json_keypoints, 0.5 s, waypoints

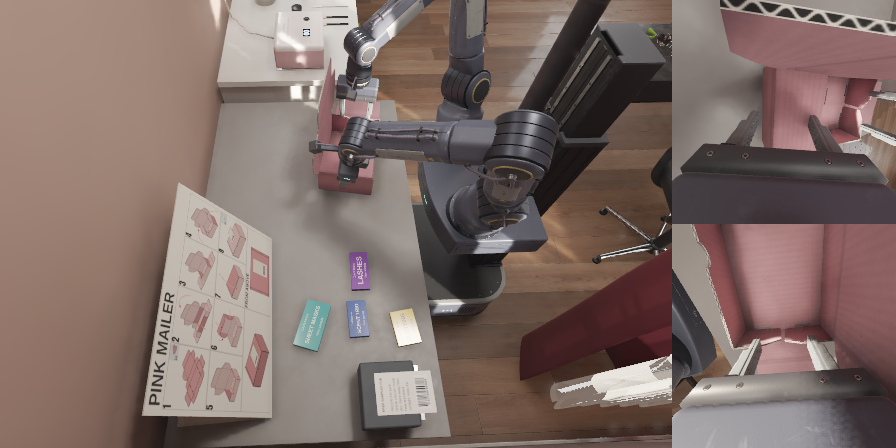R 386 -149 79, 1 0 -100, 98 -19 1, 66. L 426 65 93, 7 -39 -92, -19 -91 37, 72. Base. Camera 484 699 878, -3 -51 -86, -100 4 1
{"right": {"points": [384.3, -149.0, 198.7, 343.3, -141.2, 78.3, 427.7, -157.3, 79.2]}, "left": {"points": [417.6, 111.6, 203.6, 417.0, 23.3, 110.2, 434.7, 106.6, 76.3]}, "base": [0.0, 0.0, 0.000]}

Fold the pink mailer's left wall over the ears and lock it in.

{"right": {"points": [383.0, -148.6, 189.3, 343.9, -140.9, 68.5, 426.9, -156.9, 70.2]}, "left": {"points": [415.4, 108.8, 192.7, 421.8, 33.5, 94.9, 434.0, 86.3, 72.6]}, "base": [-0.2, 0.1, 0.000]}
